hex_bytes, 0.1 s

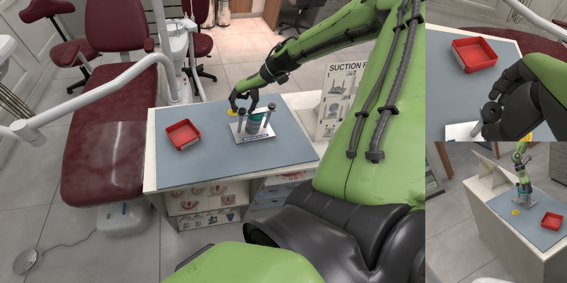R 109 478 490, -2 98 -19, -94 4 33, 35, tips 14 22 125, 24 72 126, 6 72 125, -10 41 66. Base. Camera 630, 0 81 59, 100 0 0

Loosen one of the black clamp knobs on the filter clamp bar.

800800800800800800B1580C8407FF8027B88008007C9800800800800800800800
